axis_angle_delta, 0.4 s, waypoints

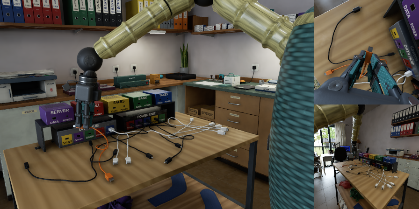R 828 7 141, 16 8 -98, 44 -90 0, 17. Base. Camera 132 565 398, 54 -81 -23, -84 -55 -2

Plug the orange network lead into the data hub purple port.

position: 4.7 -3.0 -2.7; rotation: -0.01 -0.05 -1.00 35.2; gripper: 0.0
base: 0.0 0.0 0.0
